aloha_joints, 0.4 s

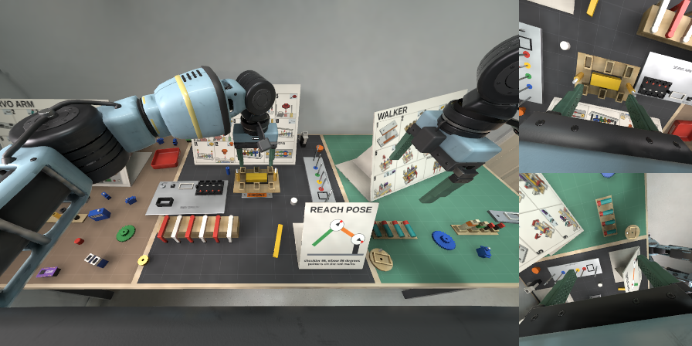R joints 124 66 -82 116 99 -102 -39, 435 -330 1021, 0 0 -100, -100 -1 0, 110. L joints 117 9 -89 72 89 -91 65, 561 9 934, 0 0 -100, -2 100 0, 77. Torso joints 405. Base. Head 0 49. Camera 192 0 1307, 66 0 -76, 0 -100 0
[2.034, 0.150, -1.549, 1.261, 1.561, -1.585, 1.131, 0.70, 2.166, 1.156, -1.433, 2.028, 1.727, -1.775, -0.687, 1.00, 0.405, 0.000, 0.000, 0.000, -0.002, 0.856]

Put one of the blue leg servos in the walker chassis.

[2.043, 0.173, -1.565, 1.284, 1.575, -1.575, 1.111, 0.34, 2.165, 1.155, -1.434, 2.028, 1.726, -1.775, -0.686, 1.00, 0.406, 0.000, 0.000, 0.000, -0.002, 0.856]
